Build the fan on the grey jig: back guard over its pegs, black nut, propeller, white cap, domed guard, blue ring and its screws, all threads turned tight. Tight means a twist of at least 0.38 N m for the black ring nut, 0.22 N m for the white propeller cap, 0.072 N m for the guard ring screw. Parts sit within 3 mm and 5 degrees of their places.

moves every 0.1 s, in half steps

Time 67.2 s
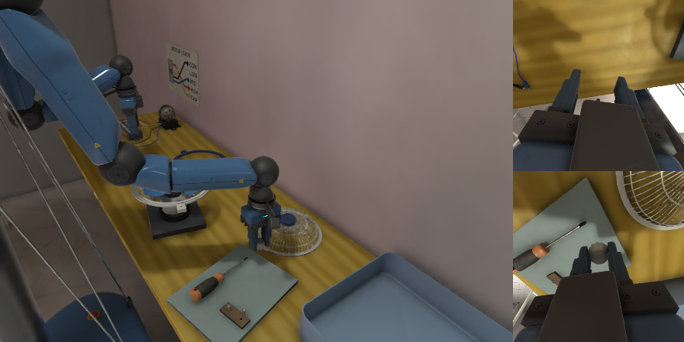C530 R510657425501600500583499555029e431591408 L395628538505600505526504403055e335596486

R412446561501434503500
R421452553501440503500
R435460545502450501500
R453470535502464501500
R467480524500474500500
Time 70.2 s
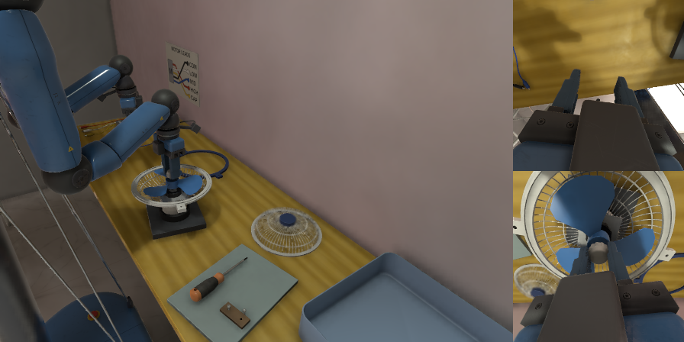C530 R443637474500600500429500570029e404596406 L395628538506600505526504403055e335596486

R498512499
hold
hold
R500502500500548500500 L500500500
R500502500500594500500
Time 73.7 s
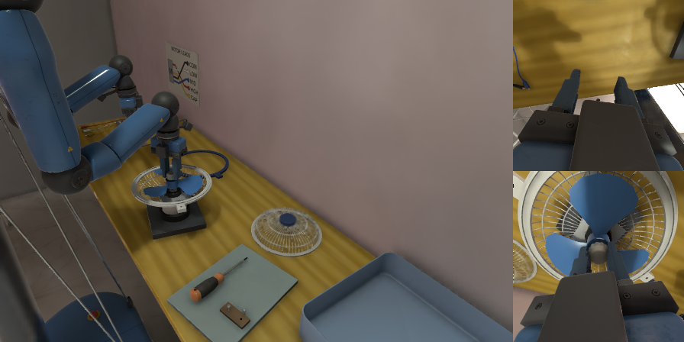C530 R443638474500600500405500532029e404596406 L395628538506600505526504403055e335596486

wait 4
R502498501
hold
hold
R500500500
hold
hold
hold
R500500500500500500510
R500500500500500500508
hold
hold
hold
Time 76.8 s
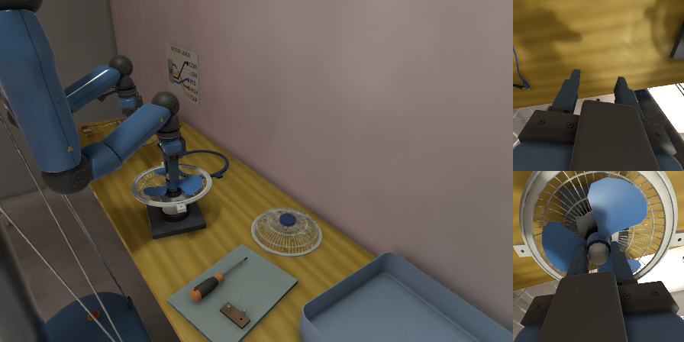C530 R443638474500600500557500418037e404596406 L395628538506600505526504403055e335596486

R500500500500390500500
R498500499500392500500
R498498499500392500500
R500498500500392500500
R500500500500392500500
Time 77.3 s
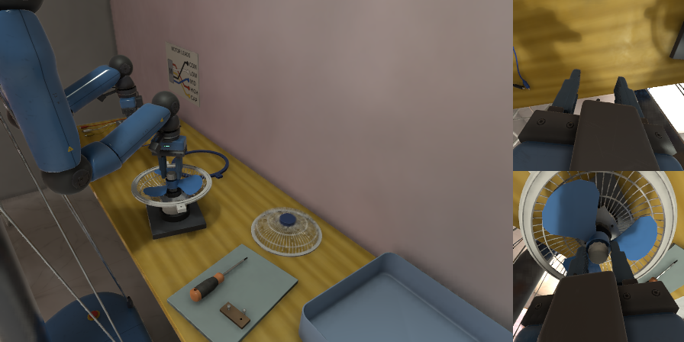C530 R443638474500600500600500509037e404596406 L395628538506600505526504403055e335596486

R500500500500392500500
R500500500500392500500
R500500500500392500500
R500500500500390500500
R500500500500392500500
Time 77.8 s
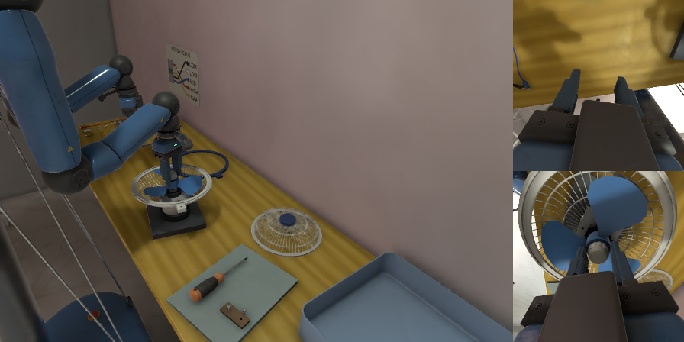C530 R443638474500600500542500591037e404596406 L395628538506600505526504403055e335596486

R500498500500392500500
R500498500500390500500
R500500500500392500500
R500500500500392500500
R500500500500408500500
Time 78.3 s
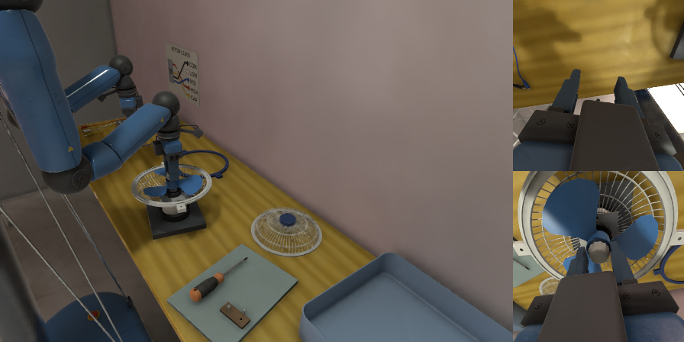C530 R443638474500600500442500582037e404596406 L395628538506600505526504403055e335596486

R500500500500452500500
hold
R500498500500498500500
hold
hold
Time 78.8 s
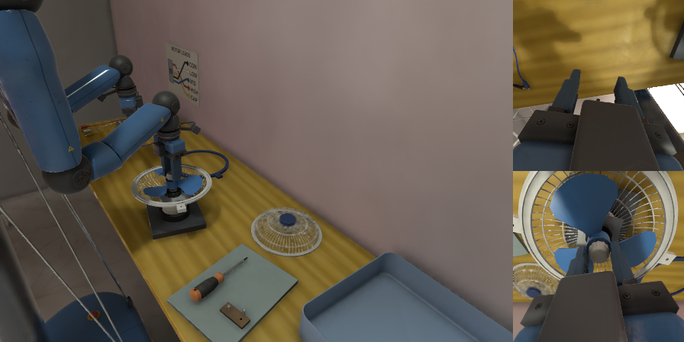C530 R443638474500600500426500567037e404596407 L395628538506600505526504403055e335596486

R498500499500502500488
hold
hold
hold
hold
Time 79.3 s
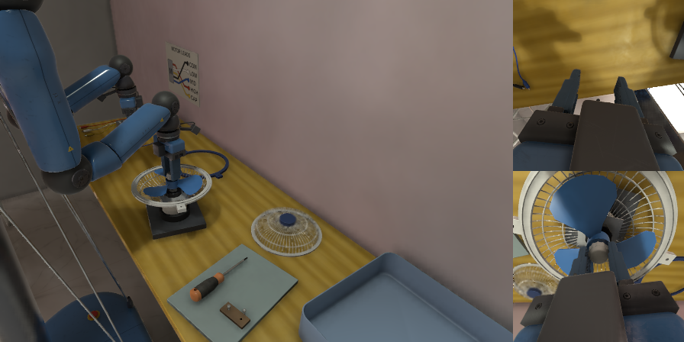C530 R443638474500600500426500568029e404596406 L395628538506600505526504403055e335596486

hold
R500500500500516500500
R500500500500560500495
R500500500500596500500
R500500500500606500500
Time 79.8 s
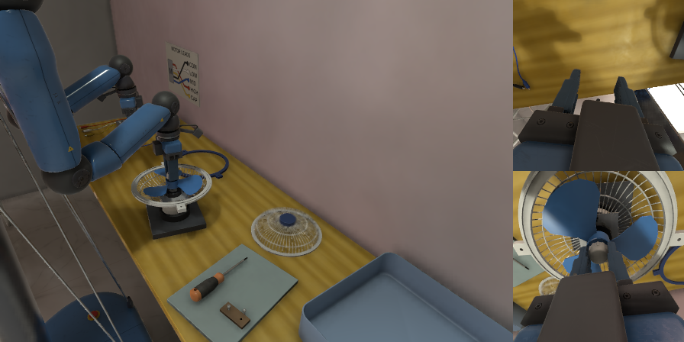C530 R443638474500600500460500592029e404596406 L395628538506600505526504403055e335596486

R500500500500608500500
R500500500501608498500
R500500500501608498500
R500500500500608500500
R502500501500610500500
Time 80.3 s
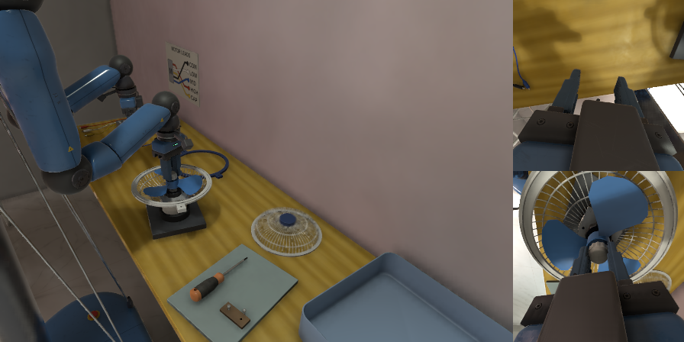C530 R443638474500600500559501581029e404596406 L395628538506600505526504403055e335596486

R502500501501608498500
R502500501501608498500
R502500501500608500500
R502500501500608500500
R502500501501608498500
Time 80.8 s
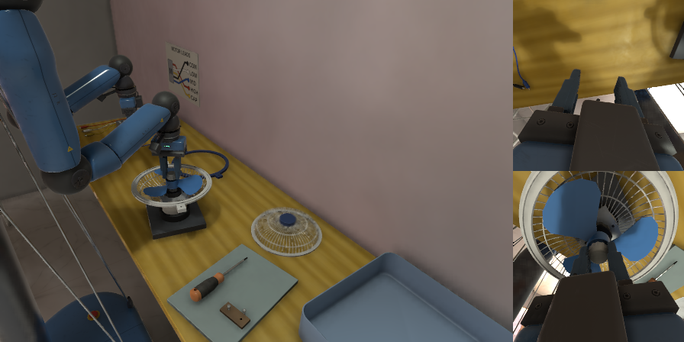C530 R443638474500600500599500490029e404596406 L395628538506600505526504403055e335596486

R502500501500610500500
R502500501500610500500
R502500501498608499500
R502500501498608499500
R502500501498610499500
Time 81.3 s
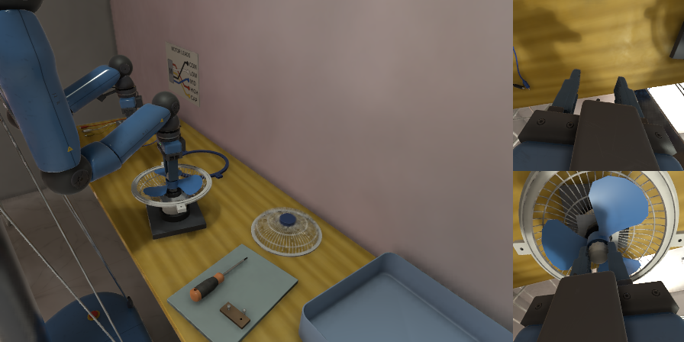C530 R443638474499600500541500409029e404596406 L395628538506600505526504403055e335596486

R502500501498608499500
R503500499498608499500
R503500499498608499500
R503500499498608499500
R503500499498610499500
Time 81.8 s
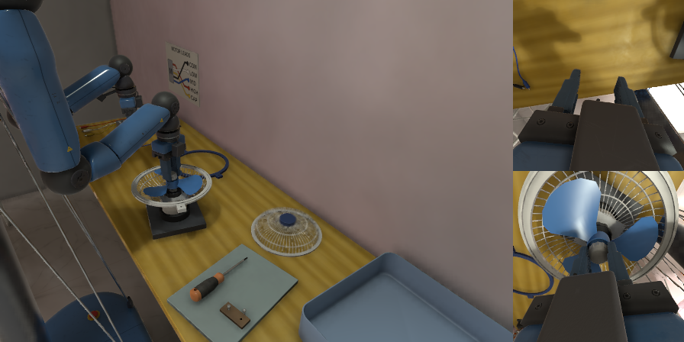C530 R443638474500600500442500419029e404596406 L395628538506600505526504403055e335596486

R503500499498610499500
R503500499500608500500
R503500499500608500500
R503500499500610500500
R503500499500592500500
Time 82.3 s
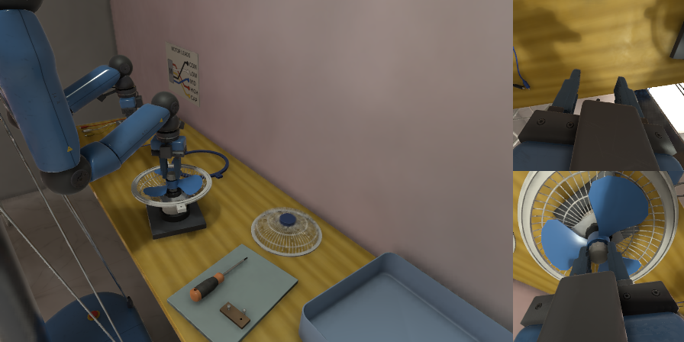C530 R443638474500600500401500511029e404596406 L395628538506600505526504403055e335596486

R501500498500548500500
hold
hold
R501500498499500502510
R501500498499500502508
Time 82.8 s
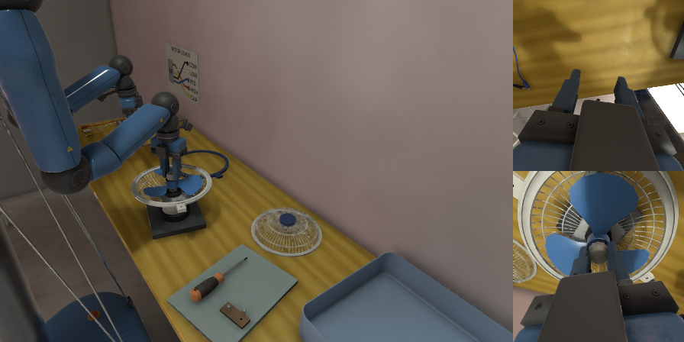C530 R443638474500600500405500532029e404596406 L395628538506600505526504403055e335596486

hold
hold
hold
R500500500
R500500500500496500500
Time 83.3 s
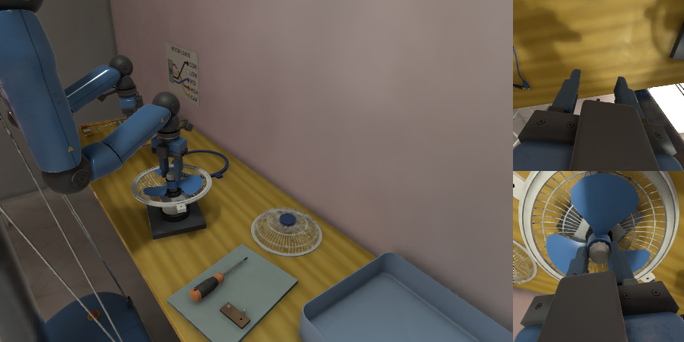C530 R443638474500600500405500532037e404596406 L395628538505600505526504403055e335596486

R499500502500462500500
R499500502500418500500
R500500500500396500500
R501500498500392500500
R501498498500392500500
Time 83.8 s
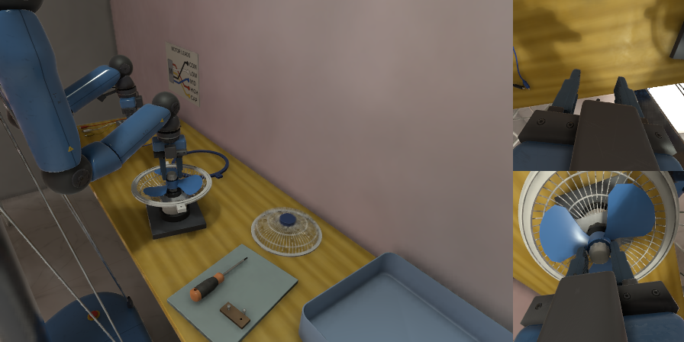C530 R443638474500600500408500460037e404596406 L395628538506600505526504403055e335596486

R498498499500392500500
R498500499500392500500
R500500500500392500500
R500500500500392500500
R500500500499392502500
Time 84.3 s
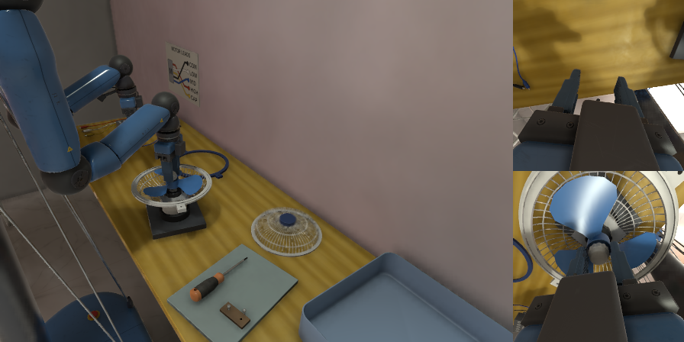C530 R443638474500600500488500401037e404596406 L395628538506600505526504403055e335596486

R500500500499390502500
R500498500500390500500
R500498500500392500500
R500500500500392500500
R500500500500392500500
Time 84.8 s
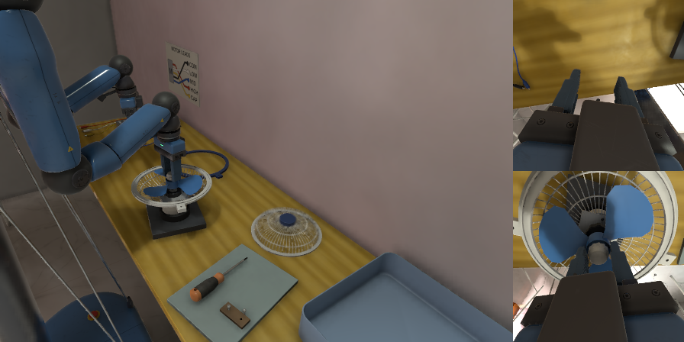C530 R443638474500600500580500440037e404596406 L395628538506600505526504403055e335596486

R500500500500392500500
R500500500500392500500
R500500500500392500500
R500500500500392500500
R500498500500390500500
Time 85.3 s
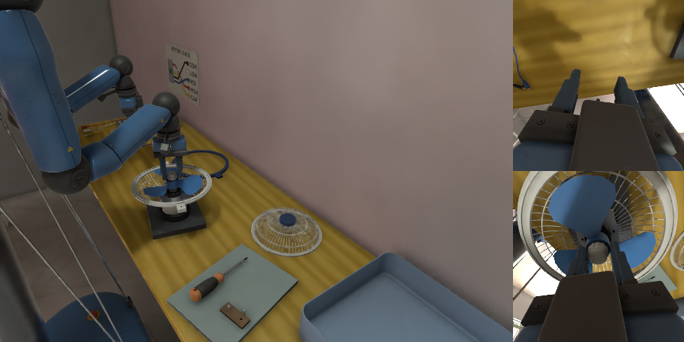C530 R443638474500600500592500539037e404596406 L395628538506600505526504403055e335596486

R500498500500392500500
R500500500500392500500
R498500499500392500500
R498500499500392500500
R500500500500390500500
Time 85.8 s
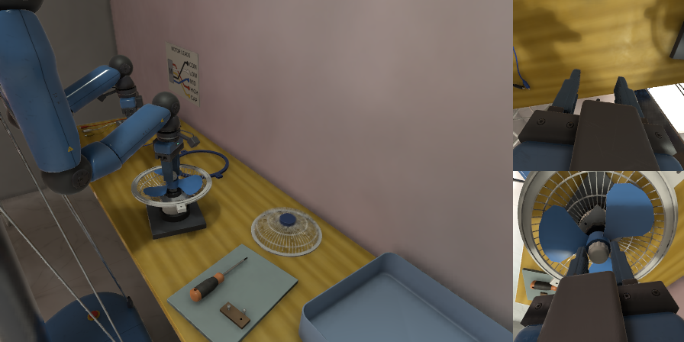C530 R443638474500600500512500599037e404596406 L395628538506600505526504403055e335596486

R500500500500390500500
R500498500500392500500
R500498500500396500500
R500500500500428500500
hold
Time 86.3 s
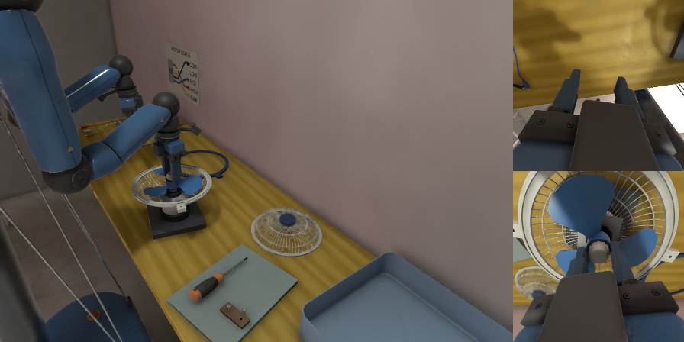C530 R443638474500600500427500569037e404596406 L395628538506600505526504403055e335596486

R500500500500496500500
hold
R500498500500500500488
hold
R500500500
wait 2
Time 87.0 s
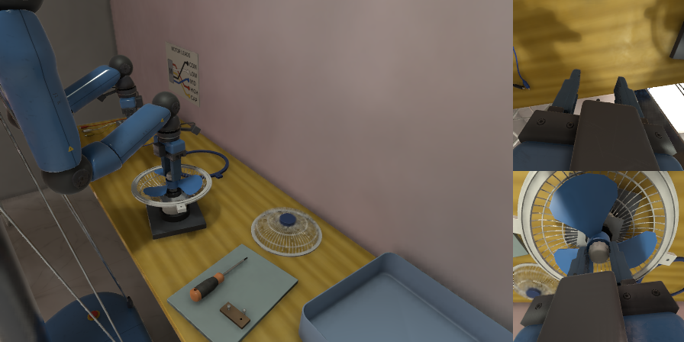C530 R443638474500600500426500567029e404596406 L395628538506600505526504403055e335596486

hold
R501500498500504500500
R501500498500538500496
R501500498500582500500
R500500500500602500500
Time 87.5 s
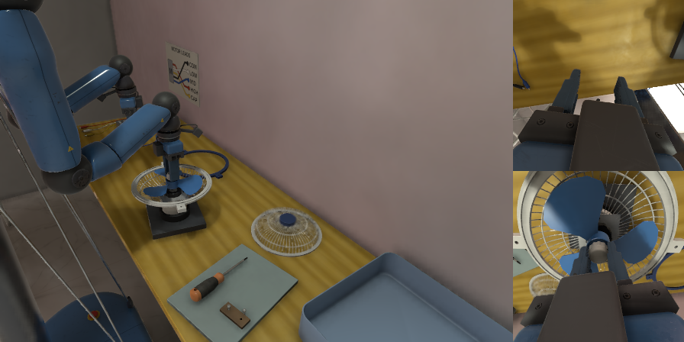C530 R443638474500600500450500587028e404596406 L395628538506600505526504403055e335596486

R500500500500608500500
R500500500500608500500
R500500500501608498500
R500500500500610500500
R500500500500608500500
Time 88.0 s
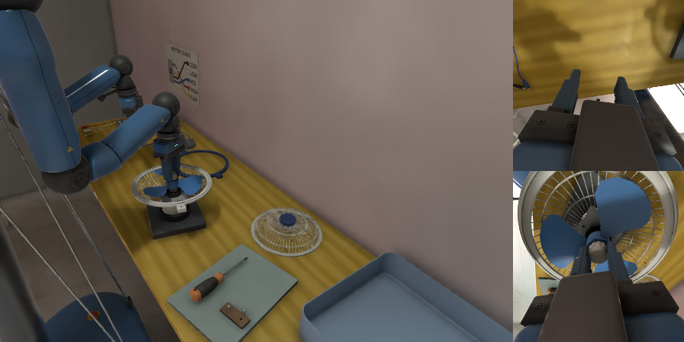C530 R443638474500600500550500587028e404596406 L395628538506600505526504403055e335596486

R500500500501608498500
R499500502500610500500
R501500503500608500500
R501500503500608500500
R501500503500608500500
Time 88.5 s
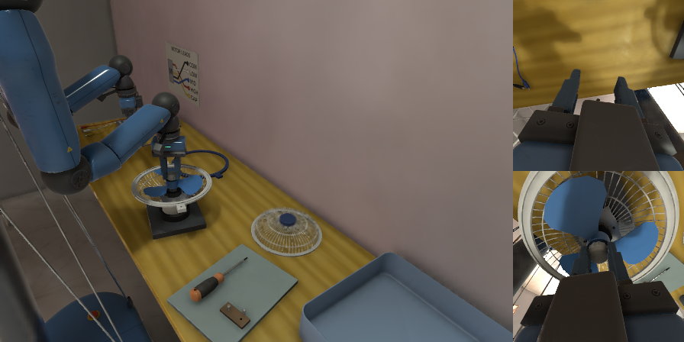C530 R443638474500600500600500500028e404596406 L395628538506600505526504403055e335596486

R502500501498608499500
R502500501498608499500
R503500502500610500500
R503500502499610497500
R503500502499608497500
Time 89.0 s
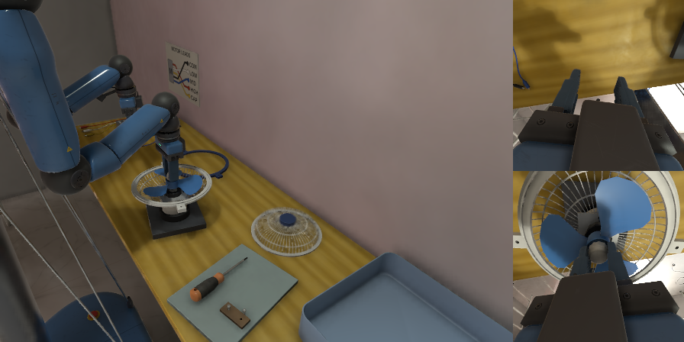C530 R442638474500600500550500413028e404596406 L395628538506600505526504403055e335596486

R503500502498608499500
R504500500498610499500
R504500500498608499500
R504500500498608499500
R503500499498610499500
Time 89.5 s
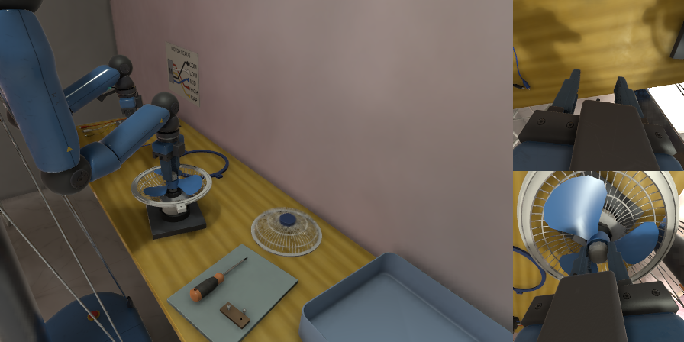C530 R442638474500600500450500413028e404596406 L395628538506600505526504403055e335596486

R503500499500610500500
R503500499500608500500
R503500499498608499500
R503500499500608500500
R501500498500606500500
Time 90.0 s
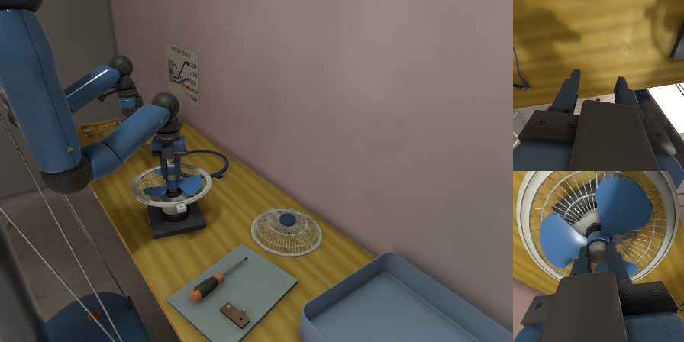C530 R443638474500600500400500499028e404596406 L395628538506600505526504403055e335596486

R501500498500572500500
R501500498500528500500
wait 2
R501500498500500500510
R501500498500500500509
hold
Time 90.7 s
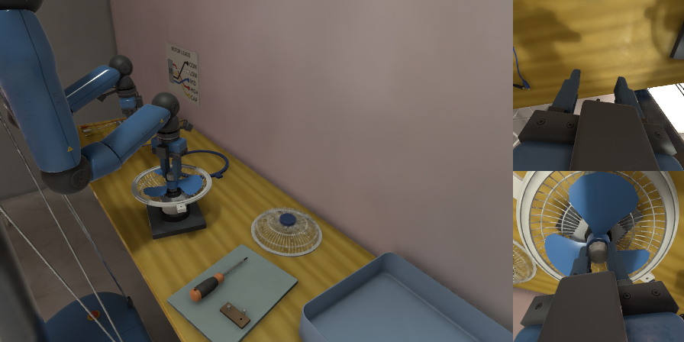C530 R443638474500600500405500532028e404596406 L395628538506600505526504403055e335596486

hold
hold
hold
R500500500500484500500
R500500500500444500500
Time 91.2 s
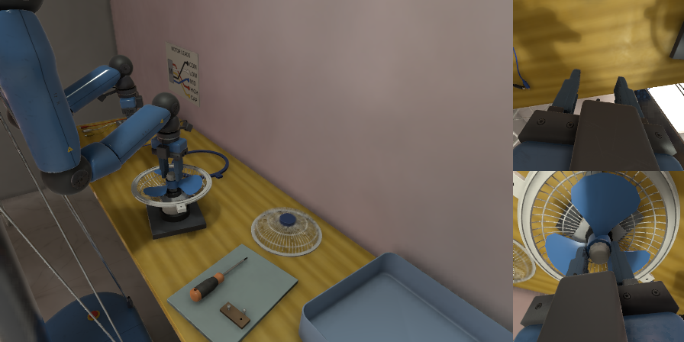C530 R443638474500600500404500527037e404596406 L395628538505600505526504403055e335596486

R500498500500414500500
R500498500500404500500
R500500500500402500500
R500500500500402500500
R500500500500402500500
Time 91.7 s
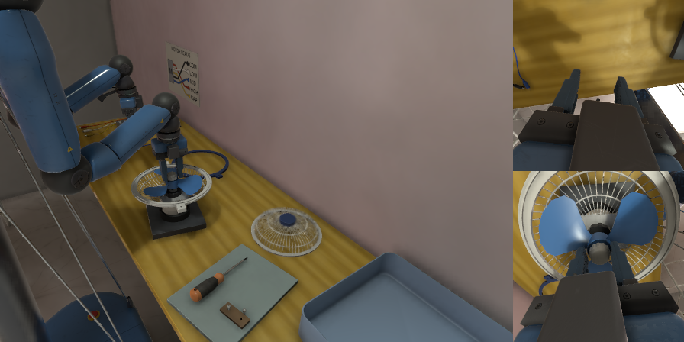C530 R443638474500600500419500442037e404596406 L395628538506600505526504403055e335596486

R500500500500402500500
R498500499500402500500
R498498499500404500500
R500498500500404500500
R500500500500402500500
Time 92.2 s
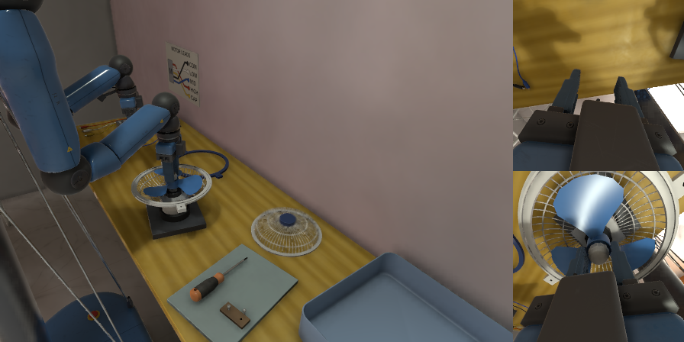C530 R443638474500600500499500400037e404596406 L395628538506600505526504403055e335596486

R500500500498402499500
R500500500498402499500
R500500500500418500500
R500500500500458500500
R500498500500488500500
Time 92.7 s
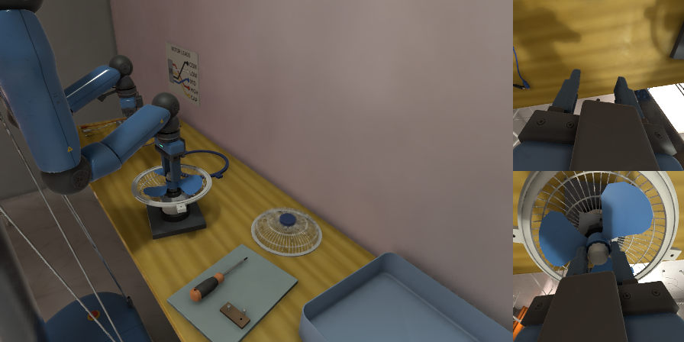C530 R443638474500600500568500426037e404596406 L395628538506600505526504403055e335596486

hold
R500500500
R500500500500500500485
hold
hold
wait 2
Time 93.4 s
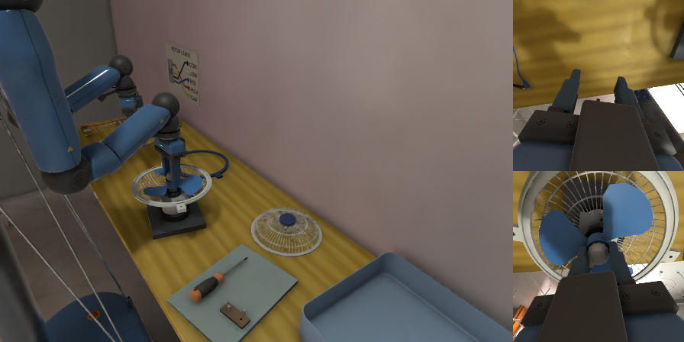C530 R443638474500600500569500427029e404596406 L395628538506600505526504403055e335596486

hold
R500500500500518500500
R500500500500558500493
R500500500500590500504
R500500500500602500500
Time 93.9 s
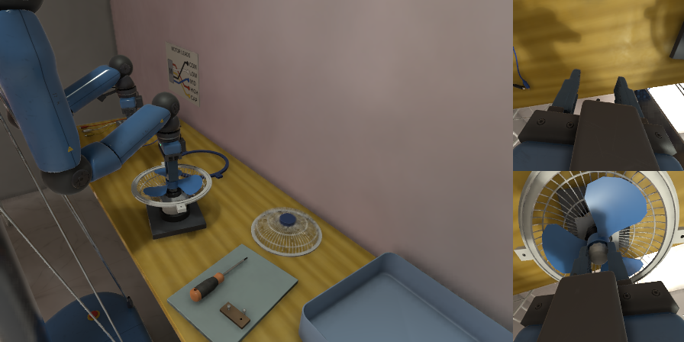C530 R443638474500600500535500406028e404596406 L395628538506600505526504403055e335596486

R500500500500604500500
R500500500500604500500
R500500500500592500500
R500500500500562500500
R500500500500538500500
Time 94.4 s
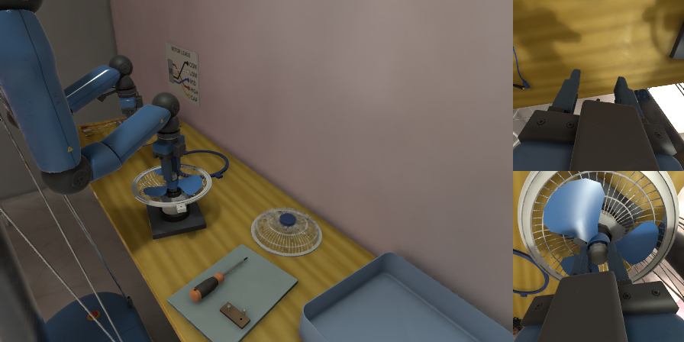C530 R443638474500600500453500412028e404596406 L395628538506600505526504403055e335596486

R500500500500530500500
R500500500500526500500
hold
hold
R500500500500508500540
R500498500500508500540
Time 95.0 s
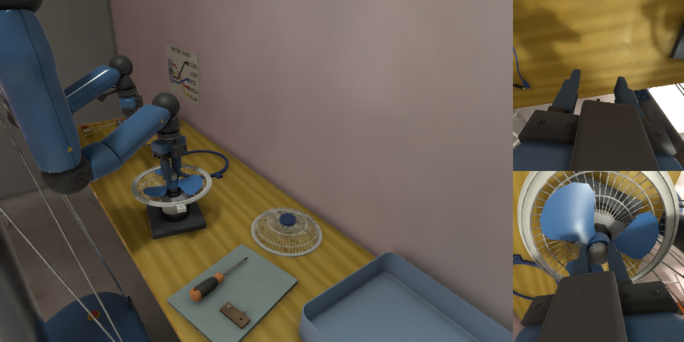C530 R443638474500600500441500419029e404596406 L395628538506600505526504403055e335596486

R502498501500506500540
R502498501500506500540
R500498500500506500540
R498498499500504500526
hold
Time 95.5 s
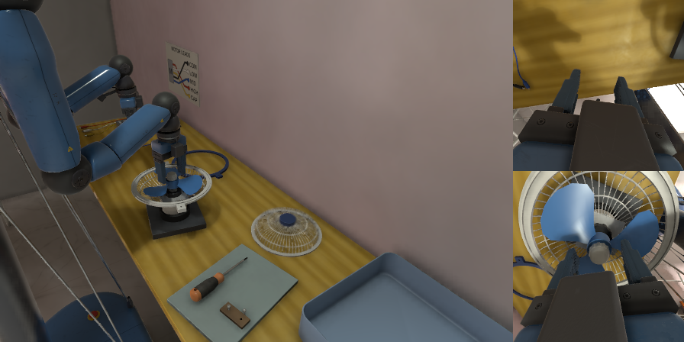C530 R443638474500600500439500421069e404596406 L395628538506600505526504403055e335596486

R500500500
hold
hold
R502482501
R507466500500498500500
